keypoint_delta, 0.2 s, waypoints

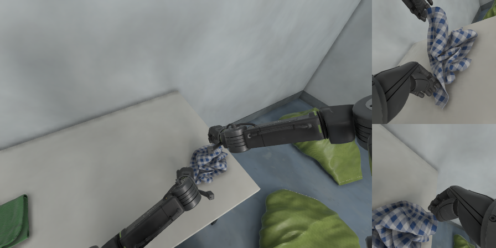R 109 567 396, -2 100 8, -27 -9 96, 0, tips 13 46 99, 19 46 105, 4 47 105, -11 42 103, -23 43 92. L 11 671 275, 0 100 5, 1 5 -100, 0, tips 11 -53 99, 18 -42 105, 3 -41 105, -11 -39 102, -23 -40 92. Base. Head 0 49. Camera 1489, 0 75 66, 100 0 0

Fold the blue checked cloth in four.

R500500500t504524482i497479489m500488494r500501500l500501500 L497489496t502517505i499497499m500496499r500493500l500493500 B500500500
